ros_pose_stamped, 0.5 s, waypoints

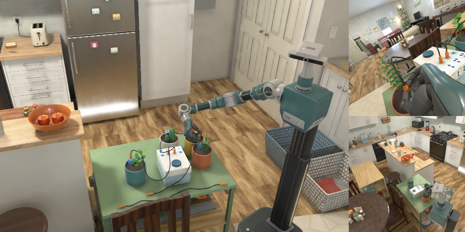R 407 -387 175, -30 82 -48, 93 36 3, 2, tips 17 34 107, 18 57 108, 7 45 63, -10 43 56, -22 42 51. Base. Camera 1555 805 1374, -52 -66 -54, -79 61 2
pose: {position: {x: 0.4066, y: -0.3867, z: 0.1752}, orientation: {x: -0.480, y: -0.716, z: -0.299, w: 0.411}}
gripper: {position: 0.0016}
thumb: {thumb_x: 0.0171, thumb_y: 0.0344, thumb_z: 0.1069}
index: {index_x: 0.0184, index_y: 0.0572, index_z: 0.1079}
middle: {middle_x: 0.0066, middle_y: 0.0450, middle_z: 0.0625}
ring: {ring_x: -0.0098, ring_y: 0.0429, ring_z: 0.0558}
little: {little_x: -0.0218, little_y: 0.0420, little_z: 0.0508}
base: {forward: 0.0000, left: 0.0000, turn_left: 0.000}

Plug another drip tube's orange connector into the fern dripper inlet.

pose: {position: {x: 0.4067, y: -0.3834, z: 0.1701}, orientation: {x: -0.481, y: -0.726, z: -0.295, w: 0.392}}
gripper: {position: 0.0000}
thumb: {thumb_x: 0.0191, thumb_y: 0.0504, thumb_z: 0.0979}
index: {index_x: 0.0218, index_y: 0.0432, index_z: 0.0989}
middle: {middle_x: 0.0067, middle_y: 0.0450, middle_z: 0.0626}
ring: {ring_x: -0.0105, ring_y: 0.0434, ring_z: 0.0550}
little: {little_x: -0.0221, little_y: 0.0420, little_z: 0.0509}
base: {forward: 0.0001, left: 0.0001, turn_left: 0.000}
